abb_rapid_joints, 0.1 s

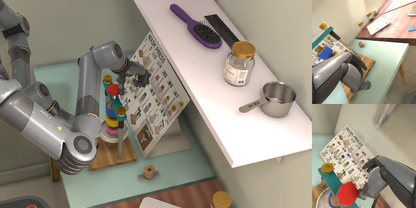R joints 41 45 -55 122 29 -76 55, 534 -36 272, 0 0 -100, 94 34 0, 68, tips 15 10 124, 28 94 125, 6 94 125, -13 40 67. L joints 25 32 -92 116 -14 -73 80, 307 -60 81, -1 0 -100, -91 42 1, 34, tips 17 -21 124, 26 -72 125, 6 -72 125, -13 -40 66. Torso joints 762. Base. Camera 139 -1202 1350, 29 67 -68, 94 -32 8
T_ROB_R: MoveAbsJ [40.7,45.0,-55.3,121.8,29.4,-76.5,55.4], vmax, fine, tool0;
T_ROB_R: g_MoveTo 68.0;
T_ROB_R: Set_thumb [15.1,9.5,124.2];
T_ROB_R: Set_index [27.9,94.1,125.1];
T_ROB_R: Set_middle [5.6,94.1,124.8];
T_ROB_R: Set_ring [-13.1,40.1,66.7];
T_ROB_L: MoveAbsJ [24.9,32.1,-92.2,116.4,-13.5,-73.3,79.8], vmax, fine, tool0;
T_ROB_L: g_MoveTo 34.0;
T_ROB_L: Set_thumb [16.7,-21.5,123.6];
T_ROB_L: Set_index [25.8,-72.1,124.8];
T_ROB_L: Set_middle [5.6,-71.9,124.7];
T_ROB_L: Set_ring [-13.1,-40.1,66.3];
Set_torso [762.3];
Set_base [0.0,0.0,0.0];

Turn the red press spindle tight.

T_ROB_R: MoveAbsJ [39.8,44.8,-57.4,125.9,26.7,-79.2,58.6], vmax, fine, tool0;
T_ROB_R: g_MoveTo 79.0;
T_ROB_R: Set_thumb [15.1,-2.5,123.1];
T_ROB_R: Set_index [27.5,94.3,125.0];
T_ROB_R: Set_middle [5.6,94.2,124.8];
T_ROB_R: Set_ring [-13.1,39.9,66.7];
T_ROB_L: MoveAbsJ [24.9,32.5,-92.2,116.8,-13.7,-73.2,79.9], vmax, fine, tool0;
T_ROB_L: g_MoveTo 34.2;
T_ROB_L: Set_thumb [16.8,-21.0,123.7];
T_ROB_L: Set_index [25.4,-72.1,124.8];
T_ROB_L: Set_middle [5.6,-72.5,124.7];
T_ROB_L: Set_ring [-13.3,-40.0,66.4];
Set_base [0.0,0.0,-0.1];
